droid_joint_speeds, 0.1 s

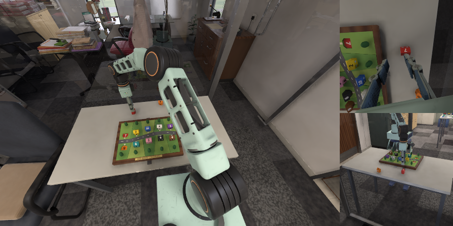R joints -17 55 26 67 -23 64 -60, 568 318 824, -2 0 -100, 97 23 -2, 46. Torso joints 281. Base. Camera -4 126 1412, 63 -8 -77, -12 -99 0

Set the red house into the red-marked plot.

[-0.06, 0.20, -0.10, -0.43, 0.07, 0.13, 0.29, 0.67, 0.001, 0.000, 0.000, 0.00]
